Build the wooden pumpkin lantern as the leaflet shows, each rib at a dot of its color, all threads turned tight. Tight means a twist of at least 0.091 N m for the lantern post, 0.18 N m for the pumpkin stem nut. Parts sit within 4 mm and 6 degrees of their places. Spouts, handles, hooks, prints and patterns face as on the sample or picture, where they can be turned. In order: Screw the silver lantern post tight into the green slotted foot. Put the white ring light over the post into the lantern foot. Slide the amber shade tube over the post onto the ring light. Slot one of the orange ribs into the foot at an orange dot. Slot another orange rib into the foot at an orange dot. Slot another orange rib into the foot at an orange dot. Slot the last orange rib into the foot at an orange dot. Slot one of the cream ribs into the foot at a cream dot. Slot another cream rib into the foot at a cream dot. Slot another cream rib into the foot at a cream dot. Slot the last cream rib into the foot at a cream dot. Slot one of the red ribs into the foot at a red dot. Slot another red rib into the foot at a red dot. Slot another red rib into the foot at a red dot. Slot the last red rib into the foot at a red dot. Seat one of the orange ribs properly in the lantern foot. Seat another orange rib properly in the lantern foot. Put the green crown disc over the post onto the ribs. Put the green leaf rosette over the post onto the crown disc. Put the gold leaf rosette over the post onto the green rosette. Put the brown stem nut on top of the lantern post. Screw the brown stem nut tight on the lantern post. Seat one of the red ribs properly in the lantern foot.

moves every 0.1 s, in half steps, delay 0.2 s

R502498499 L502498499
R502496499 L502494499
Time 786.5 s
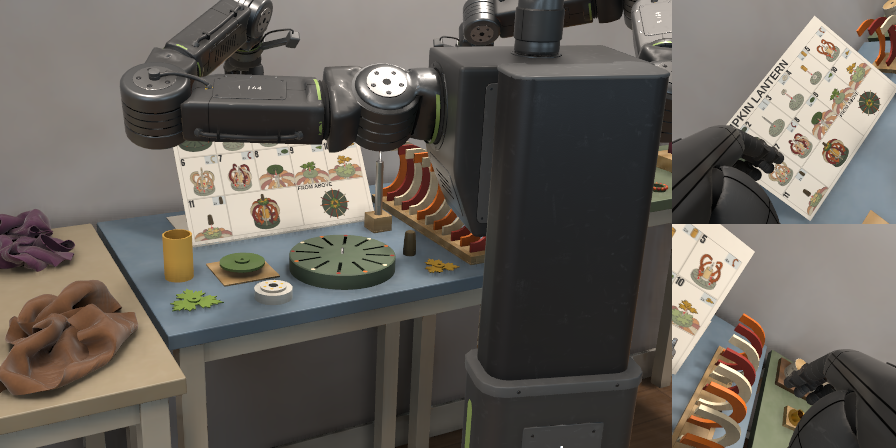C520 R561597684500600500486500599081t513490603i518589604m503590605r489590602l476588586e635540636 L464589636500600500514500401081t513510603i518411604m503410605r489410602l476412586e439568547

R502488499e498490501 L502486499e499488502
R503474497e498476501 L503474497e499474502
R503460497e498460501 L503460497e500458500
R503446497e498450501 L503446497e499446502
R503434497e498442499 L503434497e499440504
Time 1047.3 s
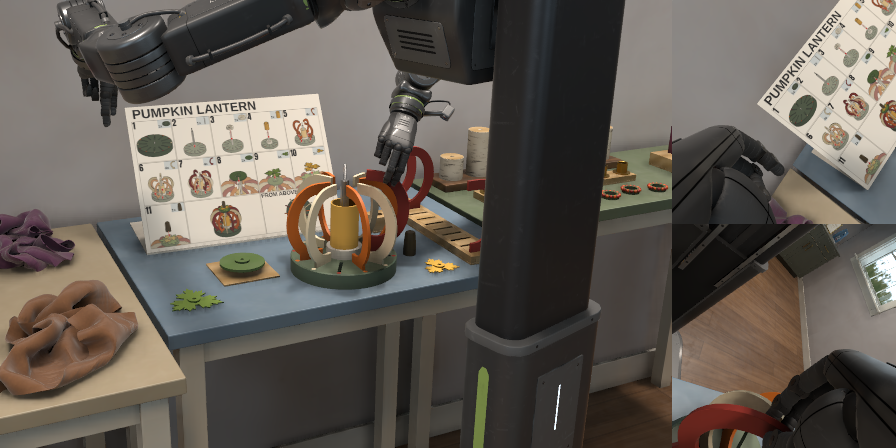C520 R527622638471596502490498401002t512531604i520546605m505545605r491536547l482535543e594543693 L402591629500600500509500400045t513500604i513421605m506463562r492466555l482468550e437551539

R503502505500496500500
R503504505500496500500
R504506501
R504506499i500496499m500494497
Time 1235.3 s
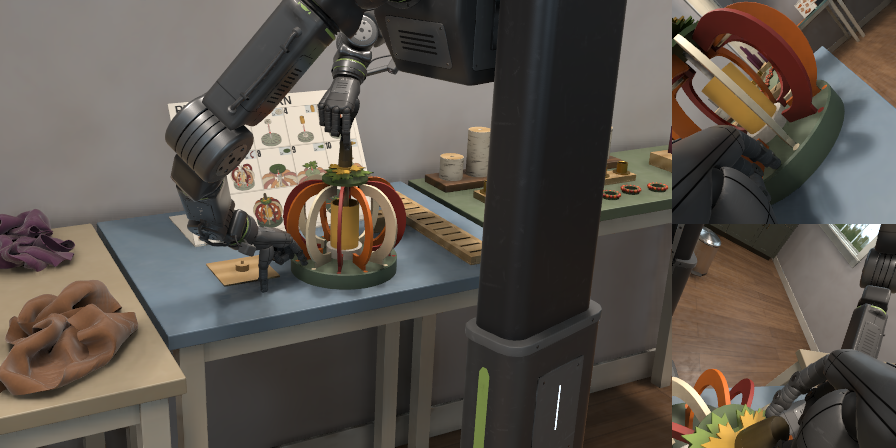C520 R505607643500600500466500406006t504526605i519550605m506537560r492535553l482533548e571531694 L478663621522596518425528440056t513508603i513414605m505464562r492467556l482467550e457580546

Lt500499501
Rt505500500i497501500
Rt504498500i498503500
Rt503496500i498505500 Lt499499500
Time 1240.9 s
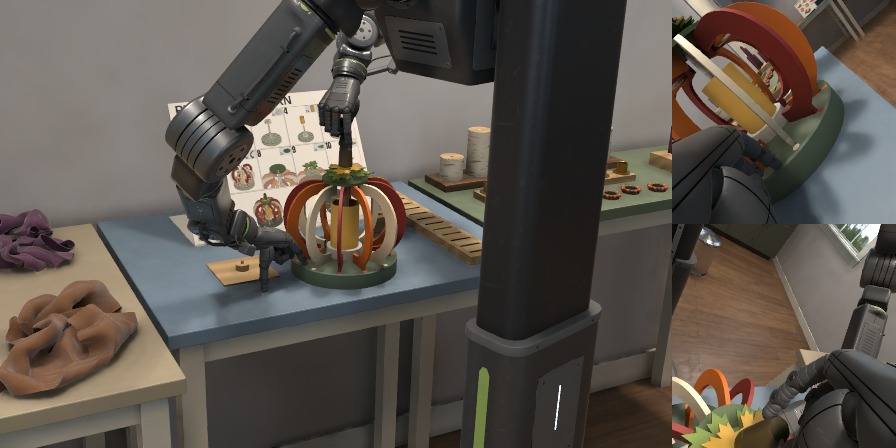C520 R505607643500600500466500406003t502527605i522549605m506537560r492535553l482533548e571531694 L478663621522596518425528440056t513508604i513414605m505464562r492467556l482467550e457580546

Rt510507498i494495497
Rt510508498i495494498 Lt500499501
Rt509509498
hold
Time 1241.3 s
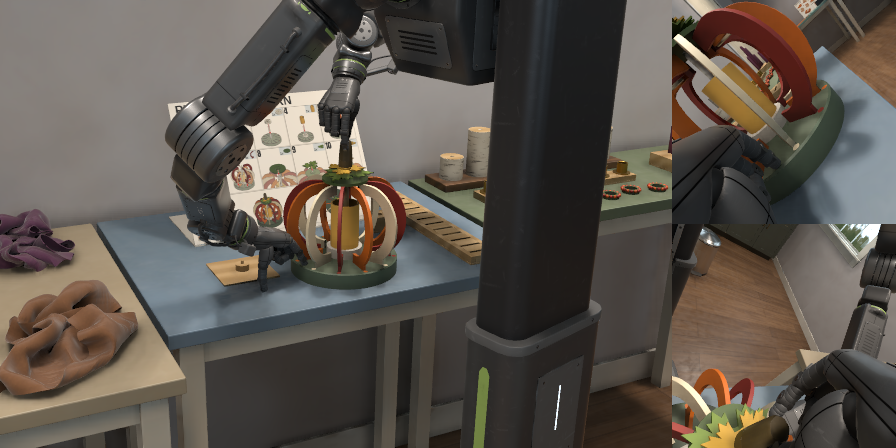C520 R505607643500600500466500406008t508524605i516552605m506537560r492535553l482533548e571532694 L478663621522596518425528440056t512508603i513413605m505464562r492467556l482467550e457580546

Rt504498500i498503500
Rt503496500i498506500
Rt501496500i499505500
Rt495498500i504503500 Lt501500500
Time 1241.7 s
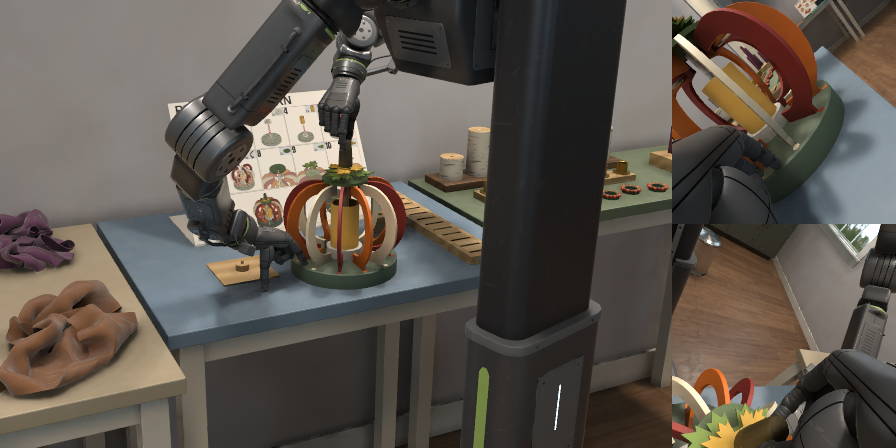C520 R505607643500600500466500406010t512523605i513553605m506537560r492535553l482533548e571531694 L478663621522596518425528440056t512507604i513414605m505464562r492467556l482467550e457580546

Rt489501500i511499500
Rt486505500i514495500
Rt489507500i510493500
Rt497508499i503492499
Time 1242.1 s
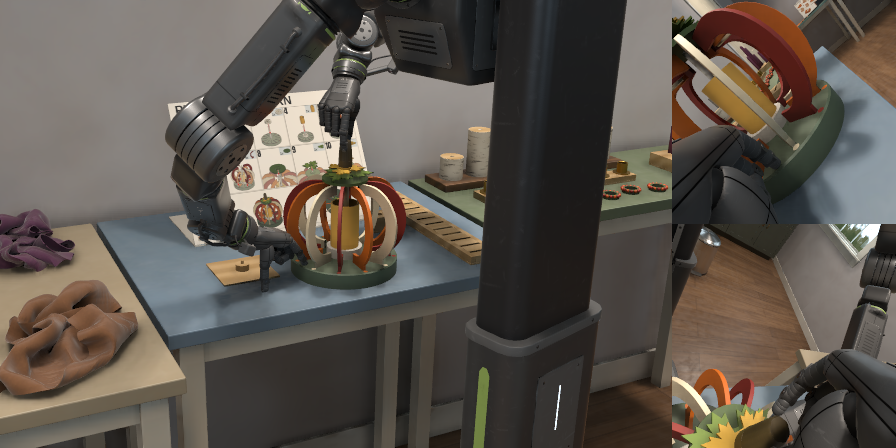C520 R505607643500600500466500406015t507520605i520557605m506537560r492535553l482533548e571531694 L478663621522596518425528440056t512507604i513414605m505464562r492467556l482467550e457580546

Rt504510499i497491498
Rt507510499i494490498
Rt508506500i495494499 Lt501499500
Ri496495498
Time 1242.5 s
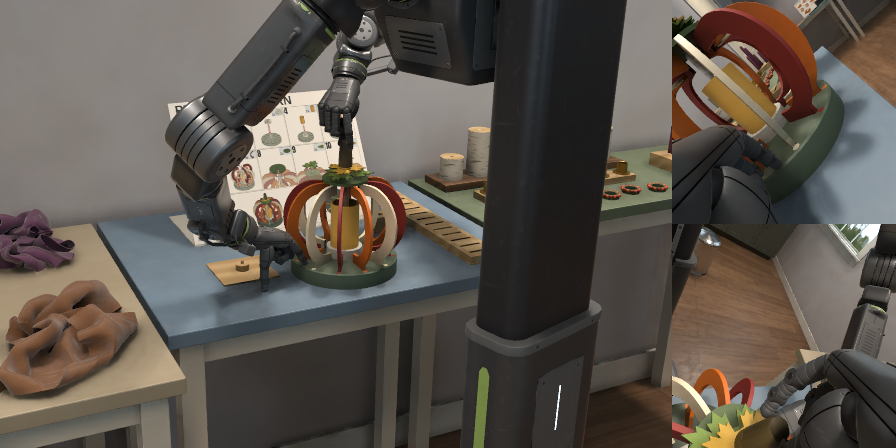C520 R505607643500600500466500406002t501528605i525548605m506537560r492535553l482533548e571531694 L478663621522596518425528440056t512507604i513414605m505464562r492467556l482467550e457580546

Rt508505499i496495498
Rt509505498i495496497 Lt501499500
Rt510505498 Lt501498500
Rt511506498i495495497
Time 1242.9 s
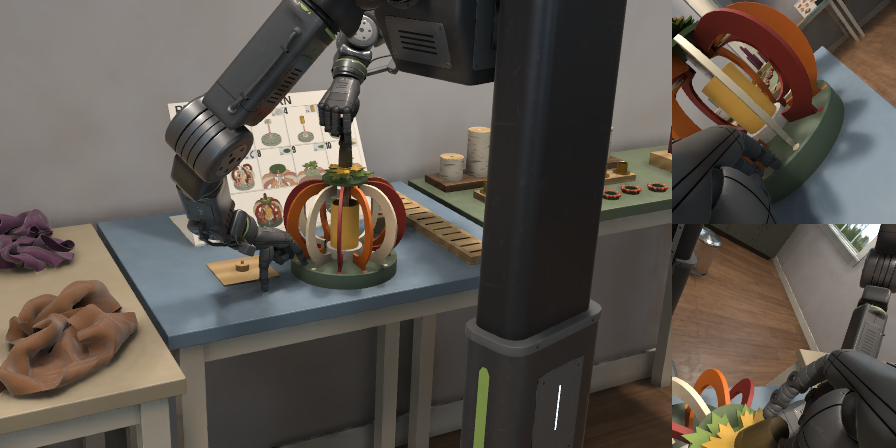C520 R505607643500600500466500406003t502528605i522549605m506537560r492535553l482533548e571531694 L478663621522596518425528440055t513507604i513414605m505464562r492467556l482467550e457580546

Rt511507498i495494498 Lt501498500
Rt510508498 Lt501498500
Ri497493498
Rt504500500i498502500 Lt499502501
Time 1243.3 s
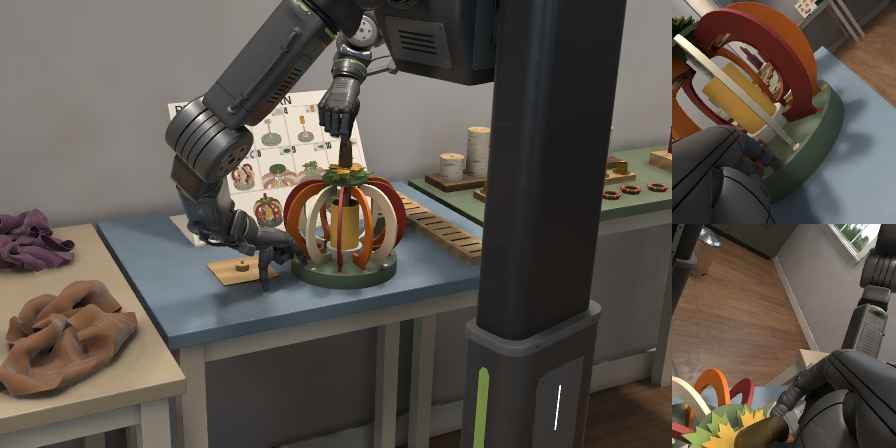C520 R505607643500600500466500406008t508524605i517552605m506537560r492535553l482533548e571532694 L478663621522596518425528440054t513505604i513413605m505464562r492467556l482467550e457580546

Rt503497500i498505500 Lt499503500
Rt502496500i499505500 Lt499503500
Rt498497500i502504500
Rt491500500i508501500 Lt499503500
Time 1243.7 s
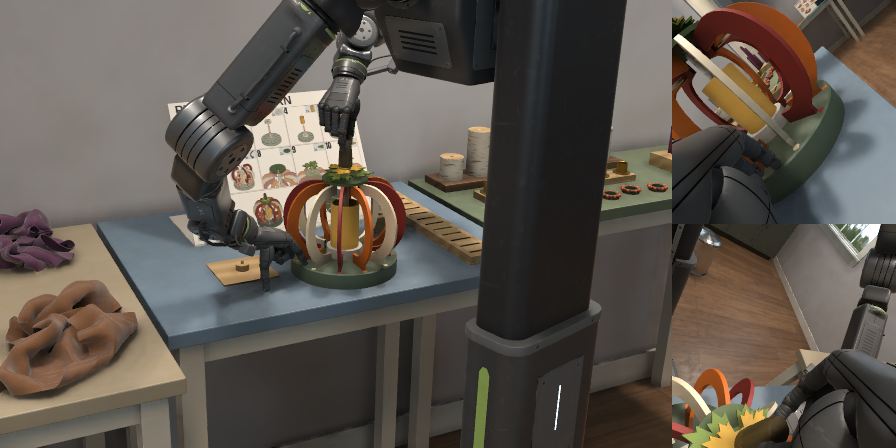C520 R505607643500600500466500406013t514521605i513555605m506537560r492535553l482533548e571531694 L478663621522596518425528440053t513505605i513414605m505464562r492467556l482467550e457580546

Rt486504500i513496500
Rt486506500i512494500 Lt499502499
Rt493507500i506493500 Lt499500500
Rt501509499i499492499 Lt500499500
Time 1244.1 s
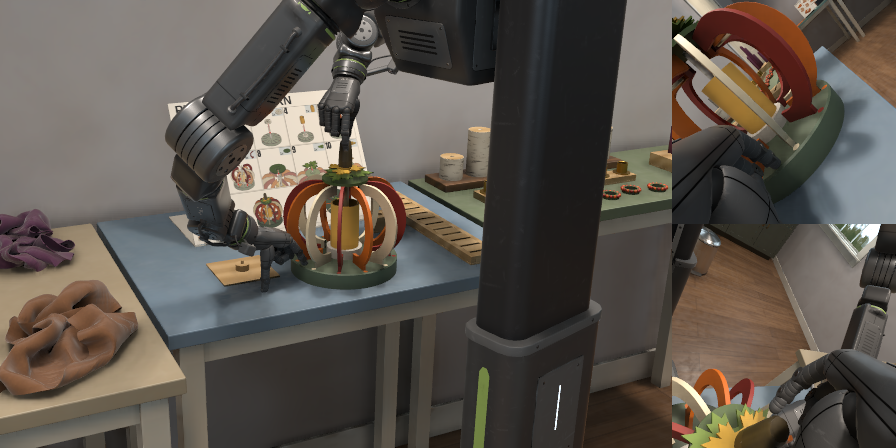C520 R505607643500600500466500406014t506520605i520557605m506537560r492535553l482533548e571531694 L478663621522596518425528440056t513508604i513414605m505464562r492467556l482467550e457580546

Rt507511499i495490498
Rt509507499i495492498
hold
Rt508503500i496495498
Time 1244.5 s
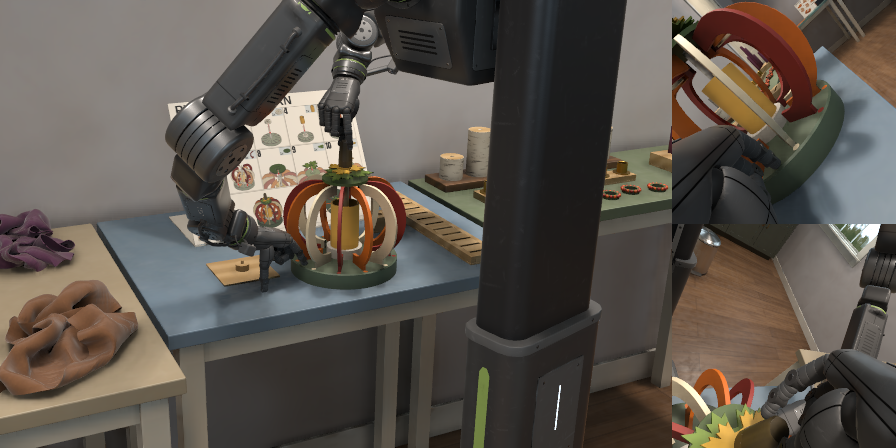C520 R505607643500600500466500406000t501530605i524548605m506537560r492535553l482533548e571531694 L478663621522596518425528440056t512508604i513414605m505464562r492467556l482467550e457580546

Rt508504499i495495497 Lt501499501
Rt510504499i495496498
Rt511505498i495495497
Rt511506498i494494497
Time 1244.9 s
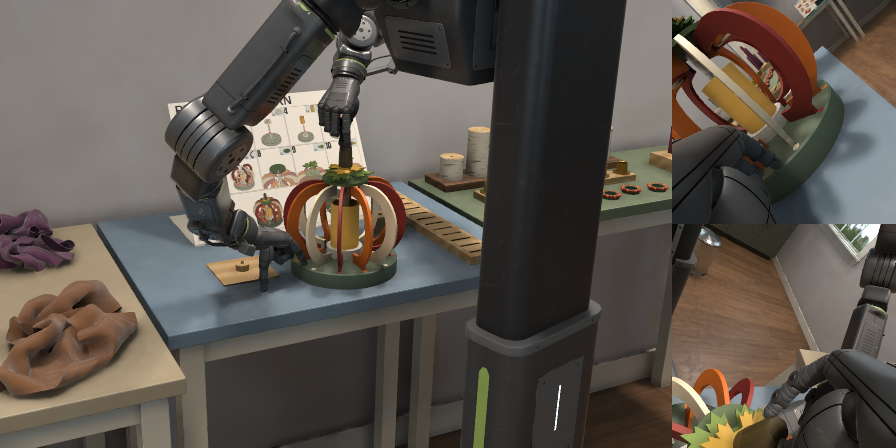C520 R505607643500600500466500406004t503527605i521550605m506537560r492535553l482533548e571531694 L478663621522596518425528440056t512507604i513413605m505464562r492467556l482467550e457580546

Rt511507498i495494498 Lt501499500
Rt510508498
Rt507499500i498502500
Rt506497500i499504500
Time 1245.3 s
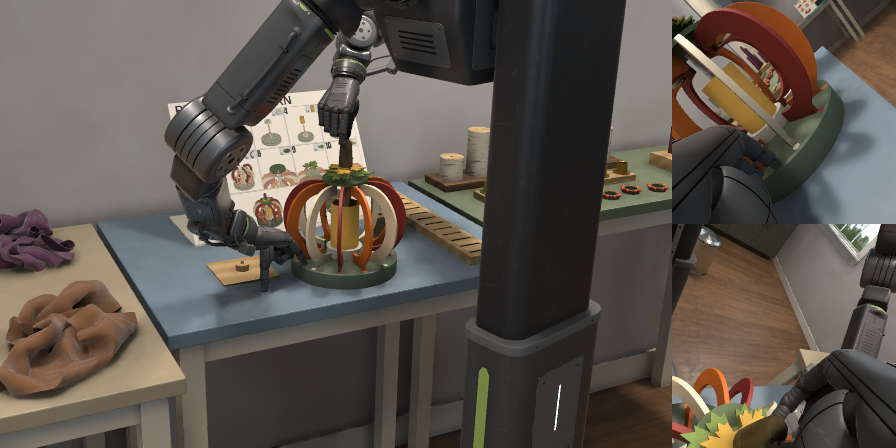C520 R505607643500600500466500406008t509524605i514552605m506537560r492535553l482533548e571532694 L478663621522596518425528440056t513507604i513413605m505464562r492467556l482467550e457580546

Rt505495500i499506500
Rt500497500i500504500
Rt493499500i505502500
R500502500t487503500i511498500
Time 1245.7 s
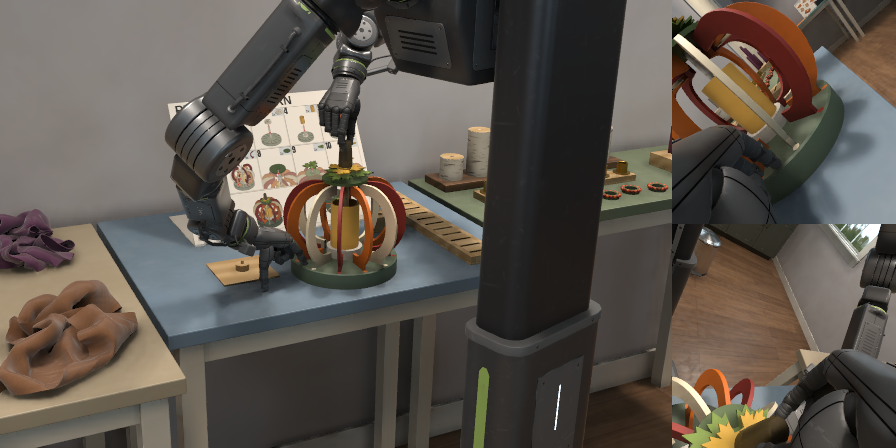C520 R506607643500600500466500406015t515520605i513557605m506537560r492535553l482533548e571531694 L478663621522596518425528440056t513507604i513414605m505464562r492467556l482467550e456580546

Rt486506500i513494500 Lt501499500
Rt491507500i509493500 Lt500498500
Rt498508499i502492499 Lt501497500
Rt505510499i496491498 Lt500497500
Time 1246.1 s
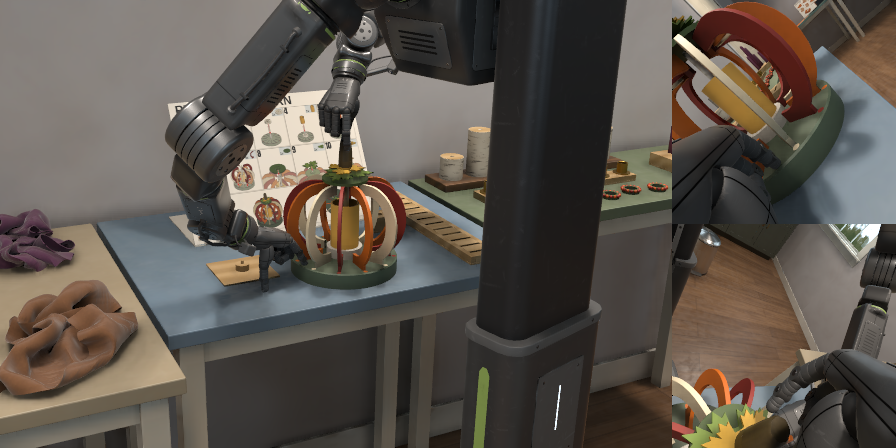C520 R505607643500600500466500406011t501522605i525555605m506537560r492535553l482533548e571532694 L478663621522596518425528440055t513507604i513414605m505464562r492467556l482467550e457580546

Rt507510499i494490498
Rt508506500i496494499 Lt499502501
Rt508505500 Lt499503500
Rt509505500i496496498
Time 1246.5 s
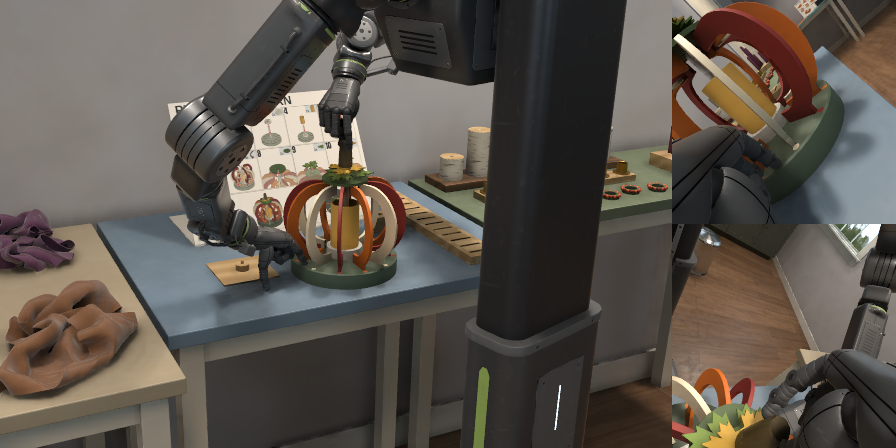C520 R505607643500600500466500406002t501529604i524548605m506537560r492535553l482533548e571532694 L478663621522596518425528440052t514503604i513414605m505464562r492467556l482467550e457580546

Rt509505499i495496498 Lt500503500
Rt510505498i494496497
Rt511506498i495495497 Lt500503499
Rt511507498i495494498
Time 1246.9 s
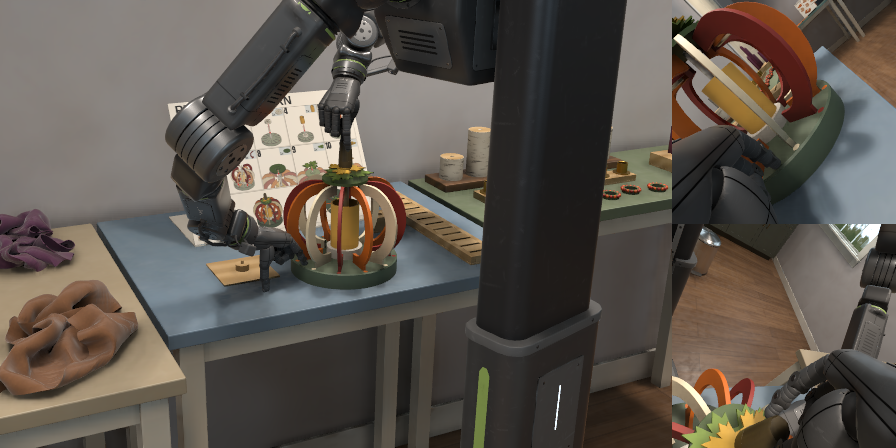C520 R505607643500600500466500406005t504526605i520550605m506537560r492535553l482533548e571532694 L478663621522596518425528440054t513506604i513414605m505464562r492467556l482467550e457580546

hold
Rt508509497i498493498
Rt504499500i498502500
Rt503496500i498505500
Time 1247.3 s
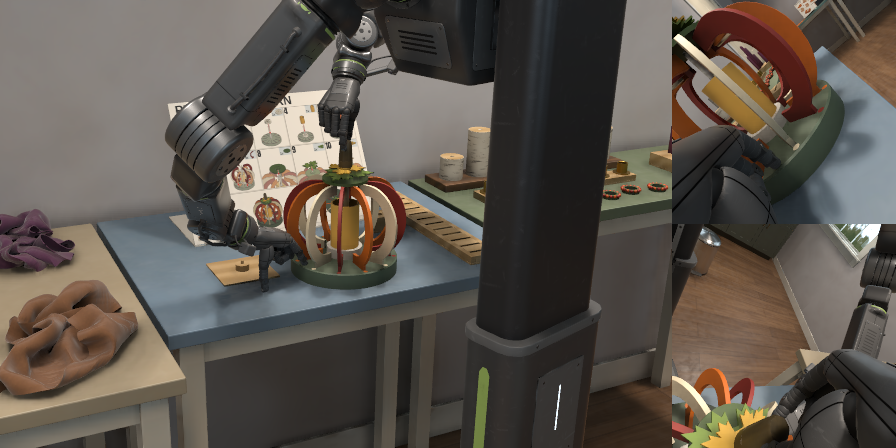C520 R505607643500600500466500406009t511523605i514552605m506537560r492535553l482533548e571532694 L478663621522596518425528440056t513507604i513414605m505464562r492467556l482467550e457580546

Ri499506500 Lt499501499
Rt497498500i503504500 Lt500500499
Rt490501500i509500500 Lt500499500
Rt486504500i513496500 Lt500499501
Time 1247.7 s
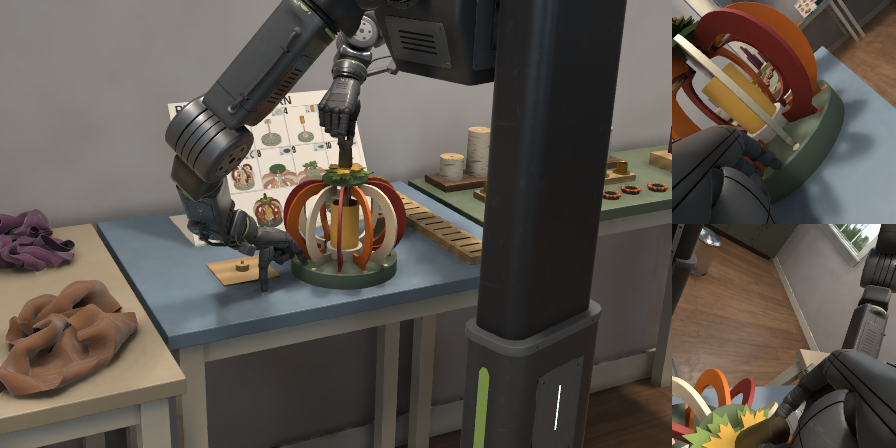C520 R505607643500600500466500406015t514520605i512557605m506537560r492535553l482533548e571532694 L478663621522596518425528440056t513508603i513414605m505464562r492467556l482467550e457580546

Rt487506500i511494500
Rt495508499i505493499
Rt503510499i498491498
Rt508511499i495490498
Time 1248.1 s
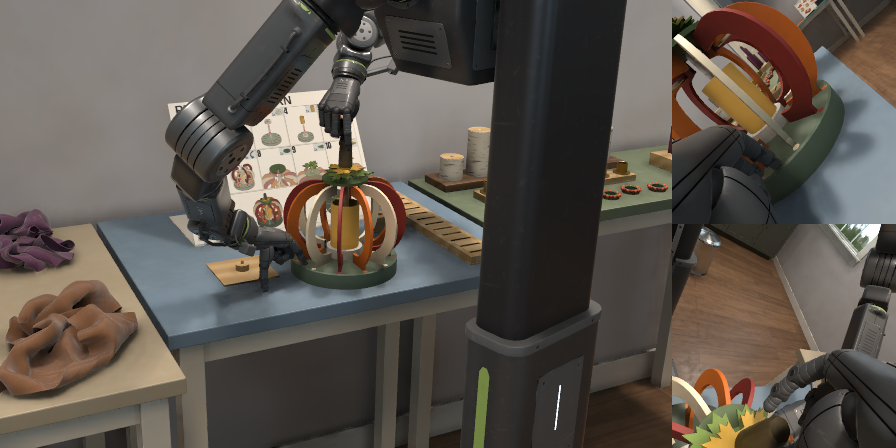C520 R505607643500600500466500406010t499523605i526554605m506537560r492535553l482533548e571532694 L478663621522596518425528440056t513507604i513414605m505464562r492467556l482467550e457580546

Rt508506500i495493499
Rt508505500
Rt508505499i496495498
Rt509505499i496496498
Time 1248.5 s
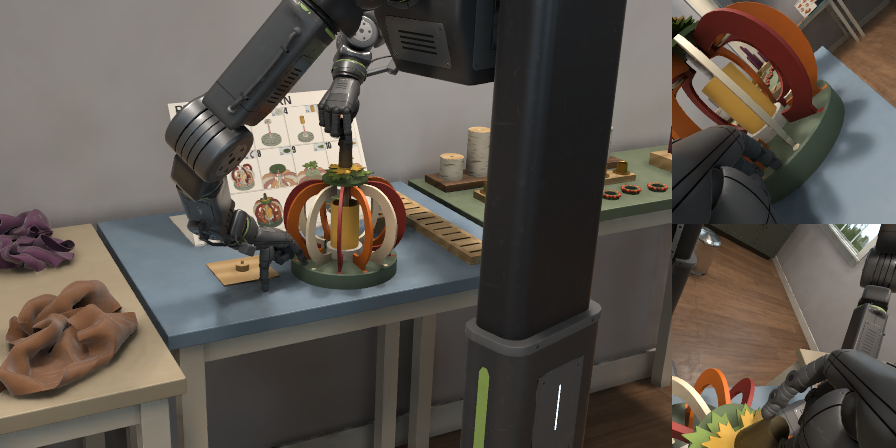C520 R505607643500600500466500406002t501528605i524548605m506537560r492535553l482533548e571532694 L478663621522596518425528440055t513507604i513414605m505464562r492467556l482467550e457580546

Rt510506498i495496497 Lt500499500
Rt510506498i494495497
Rt511507498i495495498
Rt510508498i495494498 Lt500498500
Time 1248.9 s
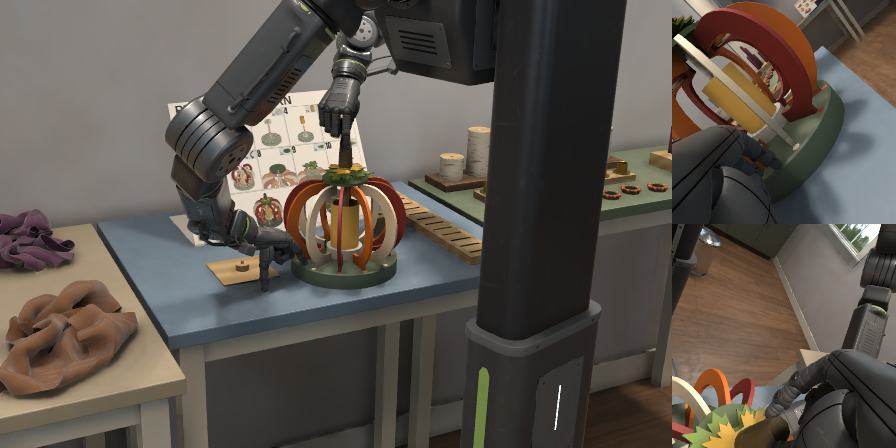C520 R505607643500600500466500406006t504525605i520551605m506537560r492535553l482533548e571532694 L478663621522596518425528440055t513507604i513414605m505464562r492467556l482467550e457580546

Rt509509498
Rt505500500i497502500 Lt500497500
Rt504498499i499504500
Rt503496499i499506500 Lt500500501
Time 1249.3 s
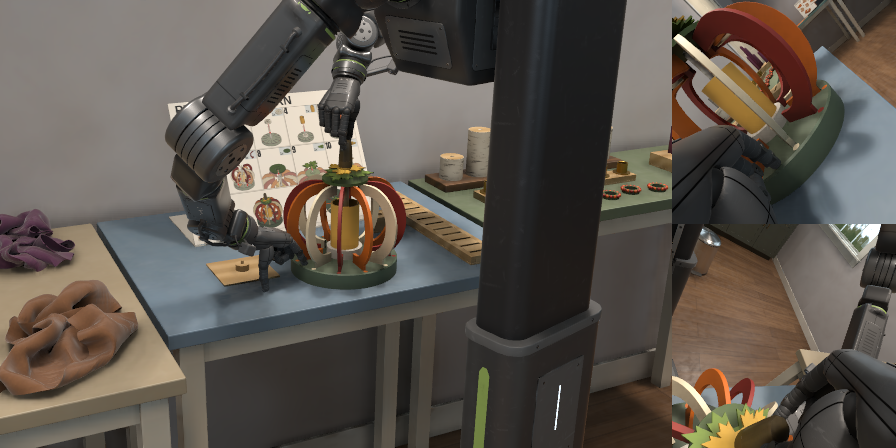C520 R505607643500600500466500406009t511523605i513552605m506537560r492535553l482533548e571532694 L478663621522596518425528440054t513505604i513413605m505464562r492467556l482467550e457580546

Rt499497500i501504500 Lt500503501
Rt492499500i507502500 Lt500503500
Rt486503500i512497500 Lt500504499
Rt486506500i513494500
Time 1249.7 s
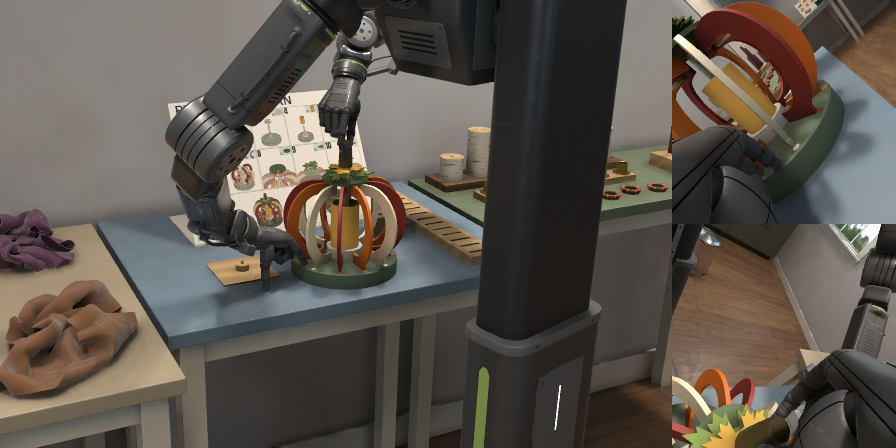C520 R505607643500600500466500406016t514519605i513558605m506537560r492535553l482533548e571532694 L478663621522596518425528440053t513504605i513414605m505464562r492467556l482467550e457580546

Rt492508500i508493500 Lt500503499
Rt500509500i501492499
Rt506510499i495490498
Rt508509499i494490498
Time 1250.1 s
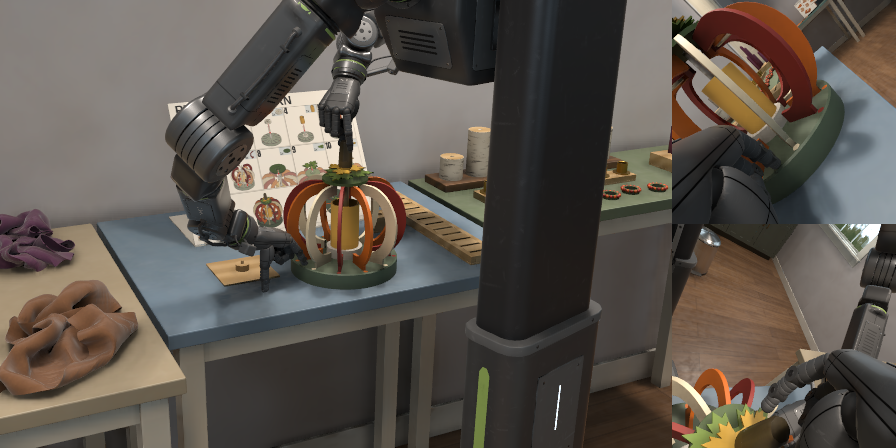C520 R505607643500600500466500406007t499525605i527552605m506537560r492535553l482533548e571532694 L478663621522596518425528440056t513507604i513414605m505464562r492467556l482467550e457580546

Rt508506500i496494499
Rt508505500i496495498
Rt509505499i495495497
Rt510506498i495496497
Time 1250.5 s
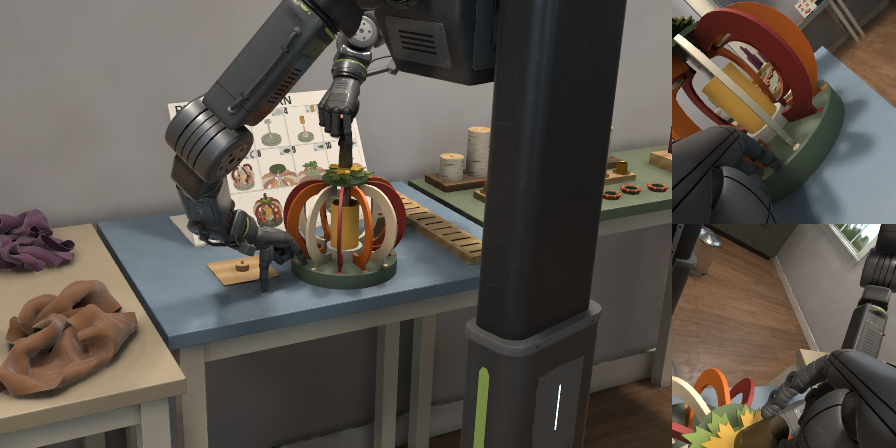C520 R505607643500600500466500406003t501528605i524548605m506537560r492535553l482533548e571532694 L478663621522596518425528440056t513508604i513414605m505464562r492467556l482467550e457580546

Rt511506498i495495497
Rt511507498i495495498 Lt500500499
Rt511508498i495494498 Lt500499500
Ri496493498
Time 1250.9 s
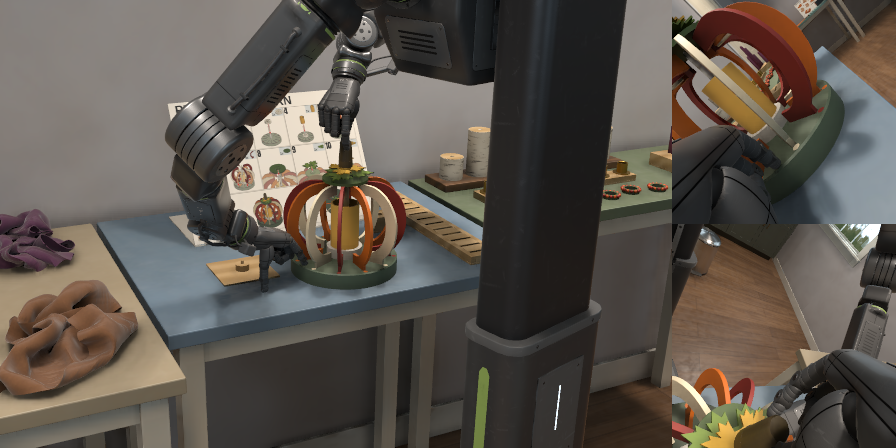C520 R505607643500600500466500406007t505525605i519551605m506537560r492535553l482533548e571532694 L478663621522596518425528440056t513508604i513414605m505464562r492467556l482467550e457580546

Rt509509498 Lt500498500
Rt505499500i498503500 Lt500496501
Rt505496500i499506500 Lt500495501
Rt502496500
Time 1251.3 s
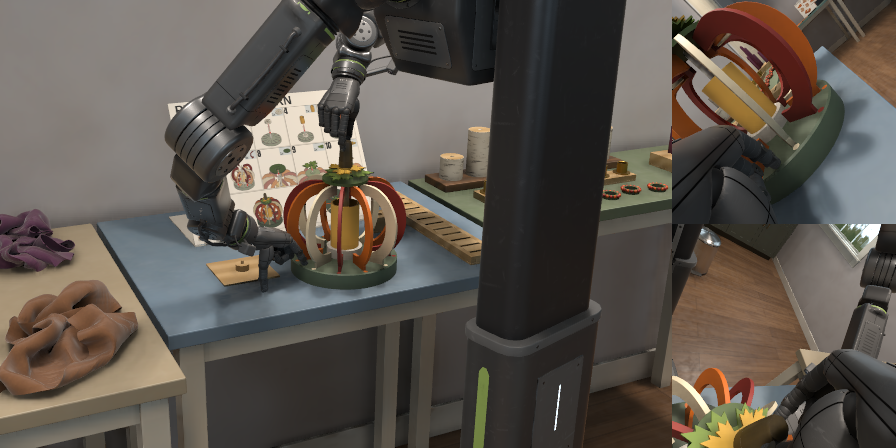C520 R505607643500600500466500406009t511523605i513553605m506537560r492535553l482533548e571532694 L478663621522596518425528440056t513507604i513413605m505464562r492467556l482467550e456580546

Rt496498500i504503500
Rt488502500i510499500
Rt486505500i514495500 Lt500502500
Rt489507500i510493500 Lt500503500
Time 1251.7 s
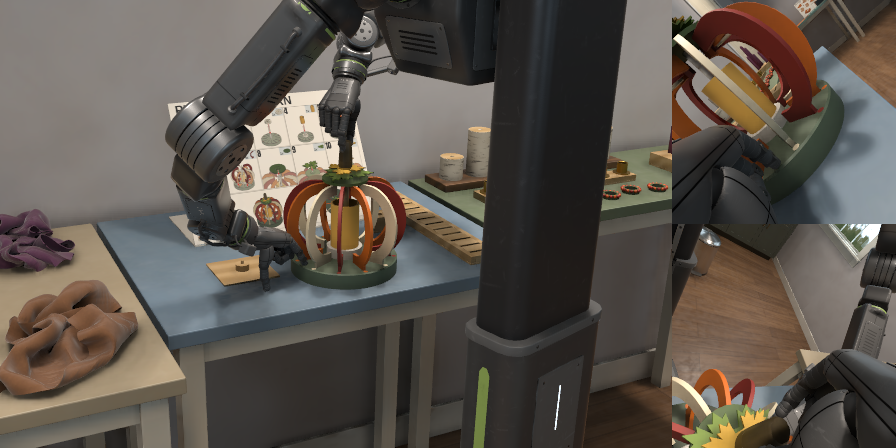C520 R506607643500600500466500406016t511519605i515558605m506537560r492535553l482533548e571532694 L478663621522596518425528440052t513503604i513414605m505464562r492467556l482467550e457580546

Rt497508499i504492499 Lt500504500
Rt504510499i497491498 Lt500504499
Rt508510499i494490498
Rt508506500i495494499 Lt500502499
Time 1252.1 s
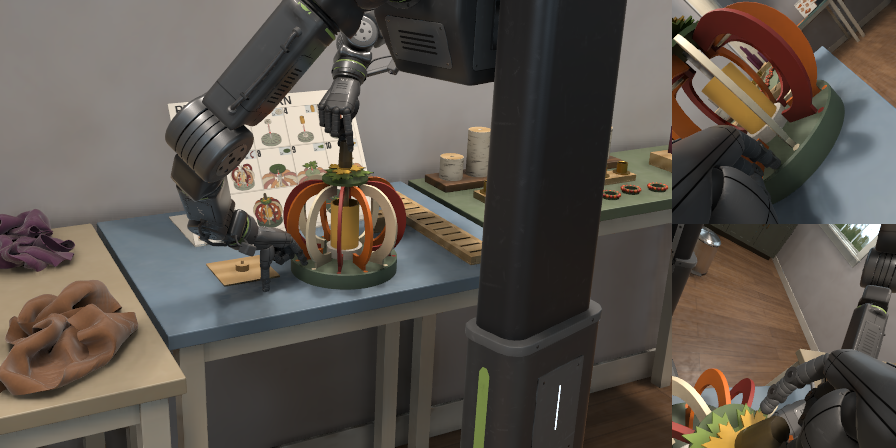C520 R505607643500600500466500406004t500527605i526550605m506537560r492535553l482533548e571532694 L478663621522596518425528440054t513505605i513414605m505464562r492467556l482467550e457580546

Lt500502499
Rt508505499i496496498
Rt509505499i495496498 Lt500500499
Rt510505498i494496497 Lt500498500
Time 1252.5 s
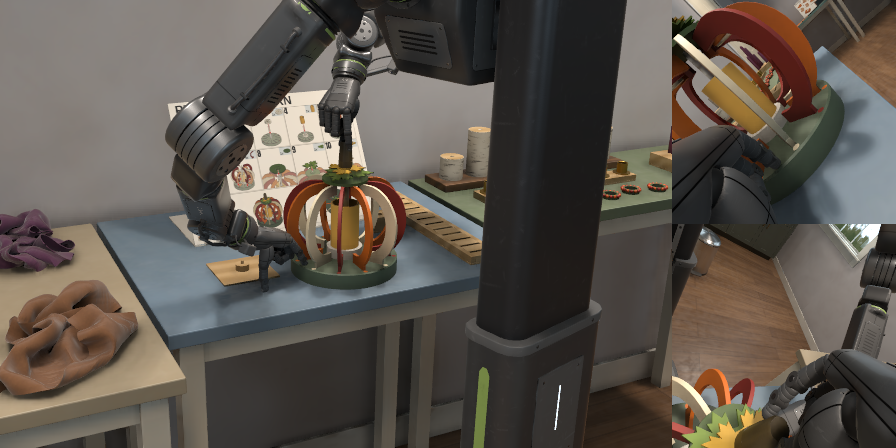C520 R505607643500600500466500406002t502528605i523548605m506537560r492535553l482533548e571532694 L478663621522596518425528440056t513507604i513414605m505464562r492467556l482467550e457580546

Rt511506498 Lt500496501
Rt510507498i495494498 Lt500499501
Rt509509498
Rt508510497 Lt500501500
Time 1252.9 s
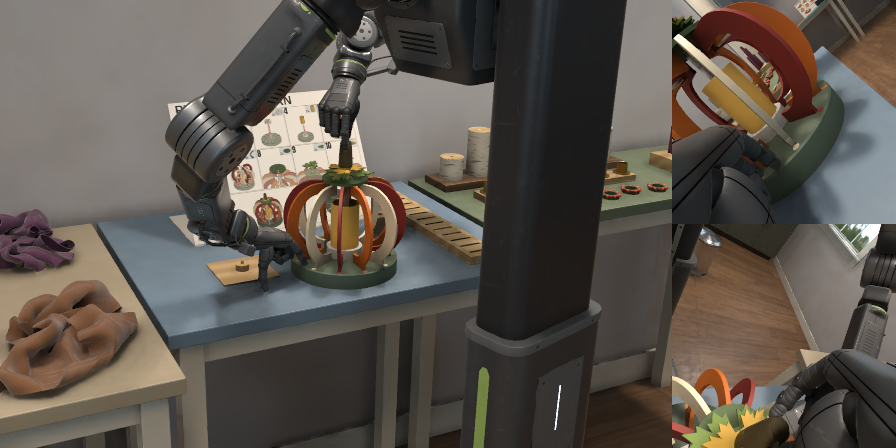C520 R505607643500600500466500406008t507524605i517551605m506537560r492535553l482533548e571532694 L478663621522596518425529440055t513506604i513414605m505464562r492467556l482467550e457580546

Rt505500500i498502500
Rt504497500i499505500
Rt503496500i499506500
Rt498497500i502504500
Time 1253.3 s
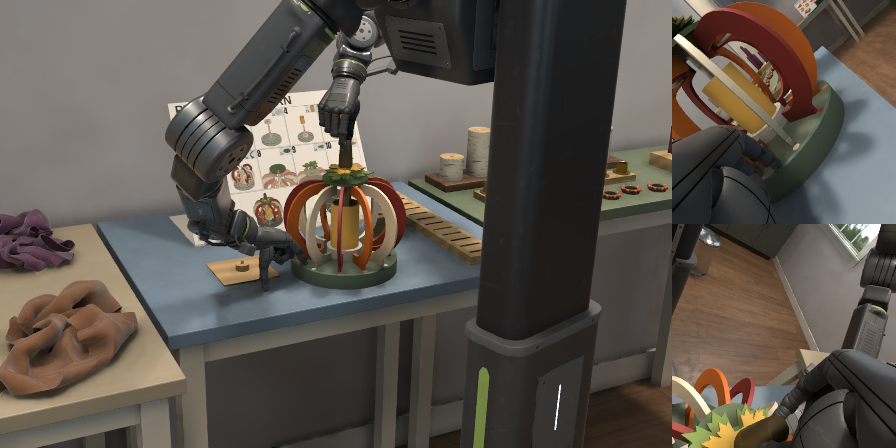C520 R505607643500600500466500406010t512523605i514553605m506537560r492535553l482533548e571532694 L478663621522596518425528440054t513506604i513414605m505464562r492467556l482467550e456580546

Rt491500500i508501500
Rt486504500i512496500
Rt486507500i512494500 Lt500500499
Rt493508499i506493499 Lt500498500
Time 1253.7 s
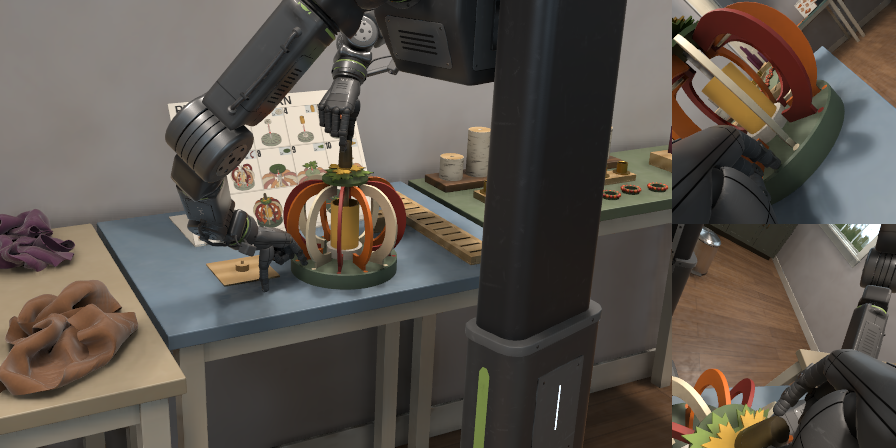C520 R505607643500600500466500406015t509519605i518558605m506537560r492535553l482533548e571532694 L478663621522596518425528440055t513506604i513414605m505464562r492467556l482467550e457580546

Rt501509499i499492498 Lt500497500
Rt507510499i495490498 Lt500500501
Rt509506500i495492499 Lt500502501
Lt500503500
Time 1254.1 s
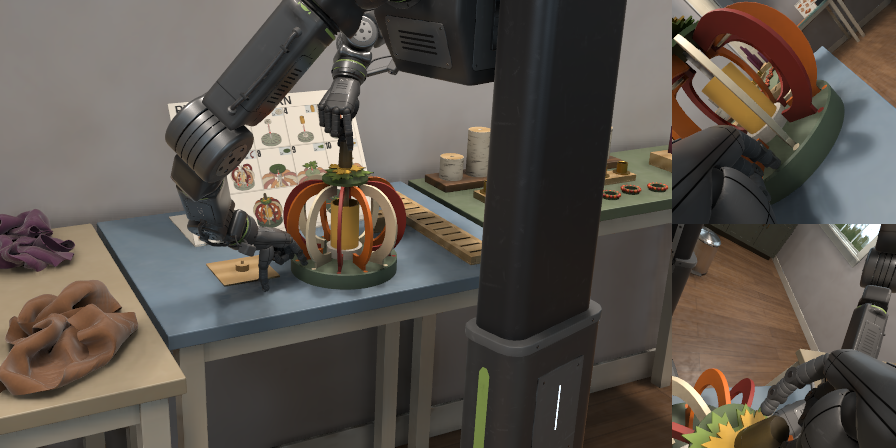C520 R505607643500600500466500406003t500528605i525549604m506537560r492535553l482533548e571532694 L478663621522596518425528440053t513504604i513413605m505464562r492467556l482467550e457580546

Rt508505499i496495498 Lt500504499
Rt508505499i495496498
Rt510505498i495496497 Lt500501500
Rt510506498i494496497
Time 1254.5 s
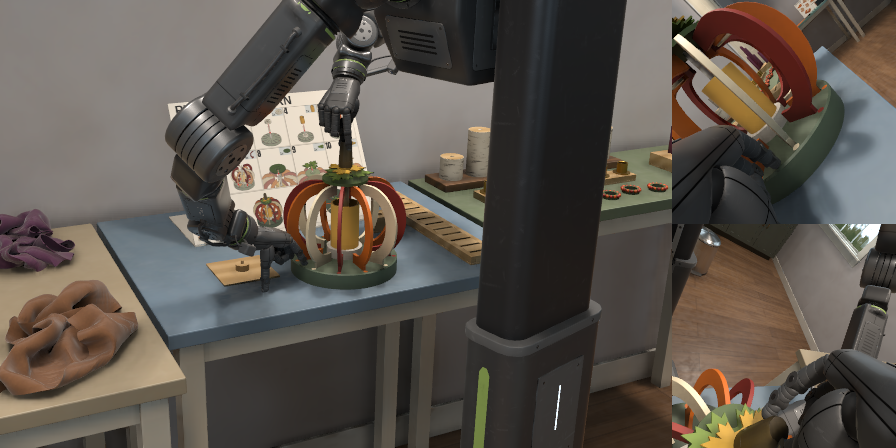C520 R505607643500600500466500406003t502527605i523548605m506537560r492535553l482533548e571532694 L478663621522596518425528440056t513507604i513413605m505464562r492467556l482467550e457580546

Rt511507498i495495497
Rt510508498i495494498
Rt509509498
Rt506500500i497501501
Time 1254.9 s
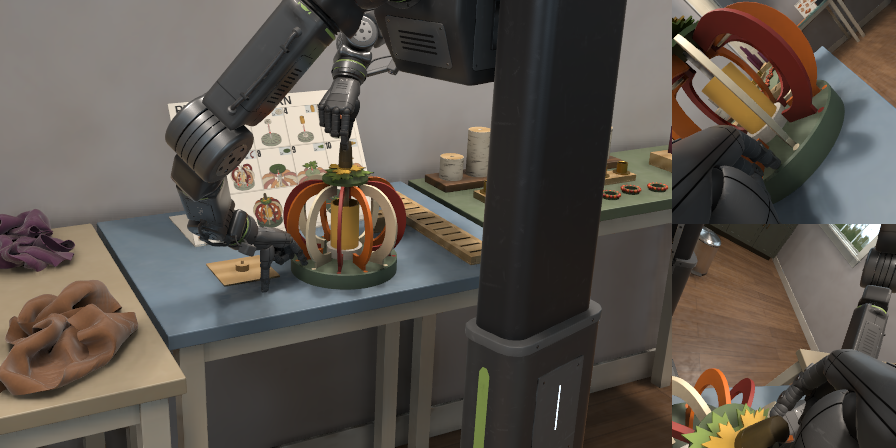C520 R505607643500600500466500406008t507524605i517552605m506537560r492535553l482533548e571532694 L478663621522596518425528440056t513507604i513414605m505464562r492467556l482467550e457580546

Rt505498500i499504500
Rt503496500i499506500 Lt500499500
Rt500497500i500504500
Rt493499500i505502500
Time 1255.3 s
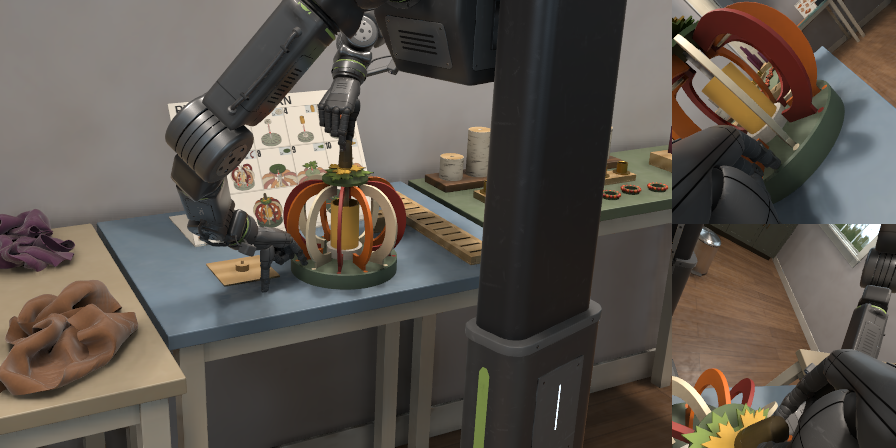C520 R505607643500600500466500406012t514521605i513555605m506537560r492535553l482533548e571532694 L478663621522596518425528440056t513507604i513414605m505464562r492467556l482467550e457580546

Rt487502500i511498500
Rt485506500i513495500
Rt491507500i509493500
Rt499509499i502492499
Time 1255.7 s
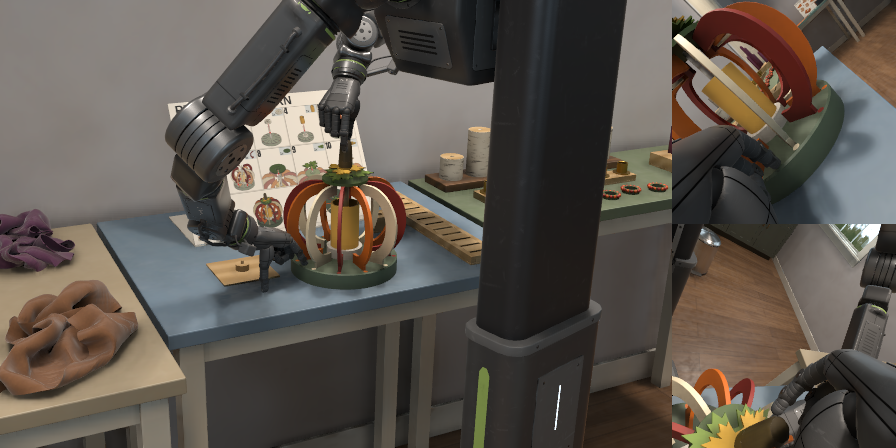C520 R505607643500600500466500406014t505520605i520557605m506537560r492535553l482533548e571532694 L478663621522596518425528440056t513507604i513413605m505464562r492467556l482467550e457580546

Rt506510499i497490498
Rt508510499i495490498
Rt508506499i496494498
Ri496495498 Lt499499500
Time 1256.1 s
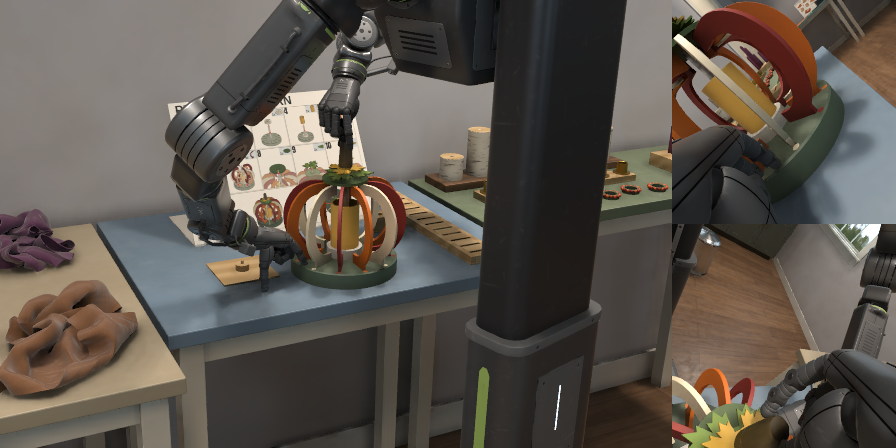C520 R505607643500600500466500406002t501528605i525548605m506537560r492535553l482533548e571532694 L478663621522596518425528440056t513507604i513413605m505464562r492467556l482467550e457580546

Rt508505499i495495498 Lt499498500
Rt509505499i494496498
Rt510506499i494496498 Lt500498500
Rt511507498i494495497 Lt500498500
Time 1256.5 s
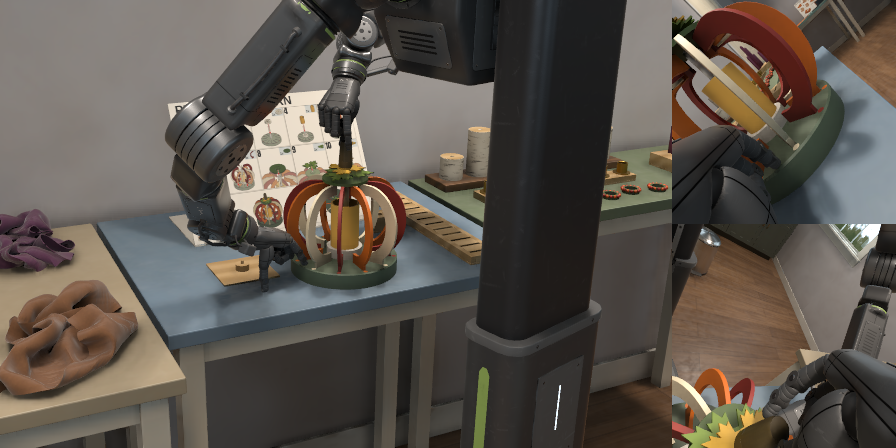C520 R505607643500600500466500406004t502527605i522549605m506537560r492535553l482533548e571532694 L478663621522596518425528440055t512506604i513413605m505464562r492467556l482467550e456580546

Rt511508498i495494498 Lt500497500
Rt510509498
Rt509510498 Lt500500501
Rt505499500i499502500 Lt500503501
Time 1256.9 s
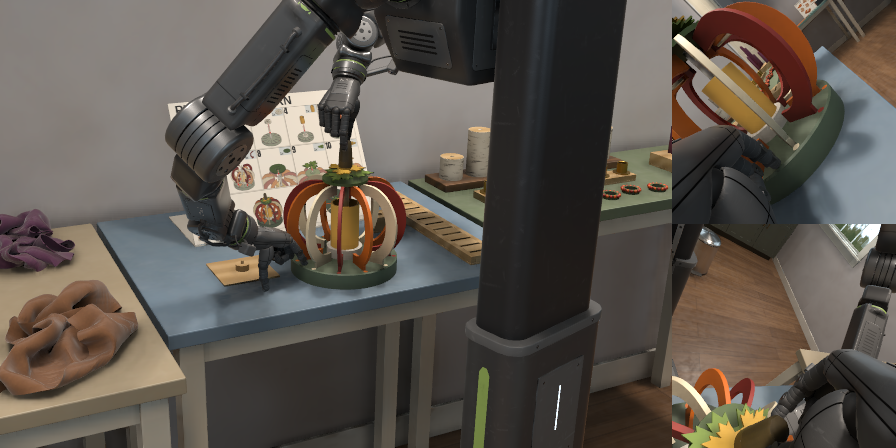C520 R505607643500600500466500406009t509523605i515552605m506537560r492535553l482533548e571532694 L478663621522596518425528440053t512504604i513413605m505464562r492467556l482467550e457580546

Rt504496500i499505500 Lt500504500
Rt502496499i499506499 L501514496
Rt496497499i503504499
Rt489501500i509500500
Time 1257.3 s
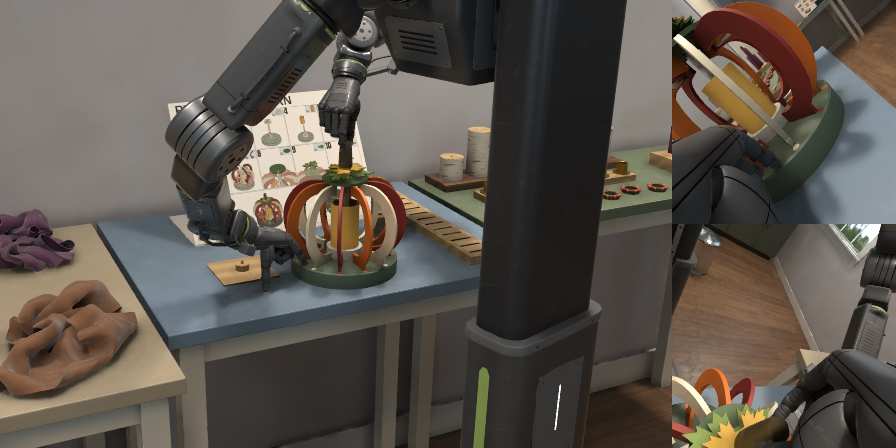C520 R505607643500600500466500406013t514521605i513555605m506537560r492535553l482533548e571532694 L478663621522596518425528440055t512506605i513413605m505464562r492467556l482467550e457580546

Rt485505500i513496500
Rt487507500i511494500 Lt501500500
Rt495508500i505493500
Rt503509499i498491499
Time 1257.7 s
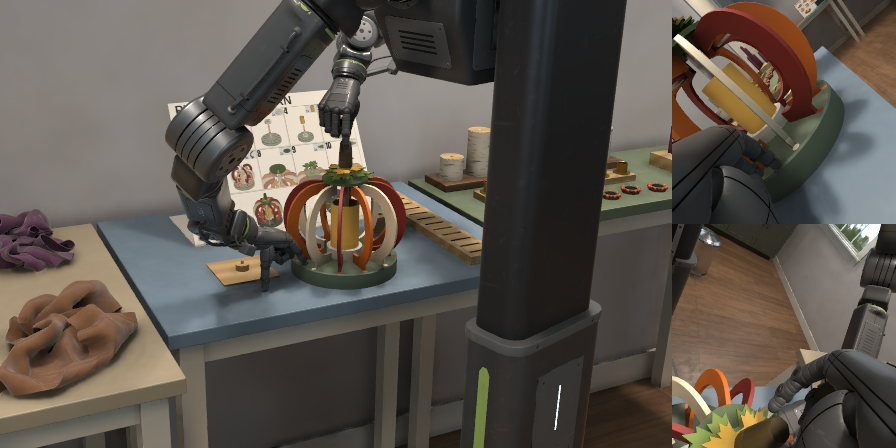C520 R505607643500600500466500406012t502522605i524556605m506537560r492535553l482533548e571532694 L478663621522596518425528440056t512507604i513414605m505464562r492467556l482467550e457580546

Rt508510499i494490498
Rt509506499
hold
Rt508505499i496495498
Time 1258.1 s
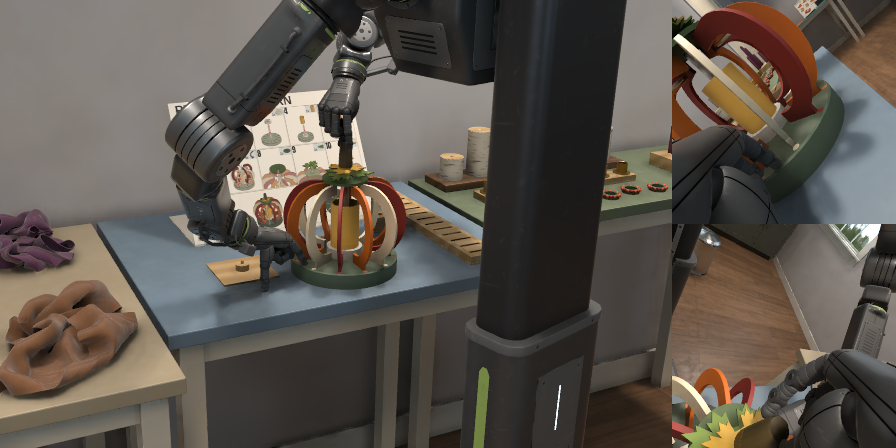C520 R505607643500600500466500406002t501528605i524548605m506537560r492535553l482533548e571532694 L478663621522596518425528440056t512507604i513414605m505464562r492467556l482467550e457580546

Rt509505499i495495498
Rt510506499i495495498
Rt511506498i495495497
Rt511507498i495495497
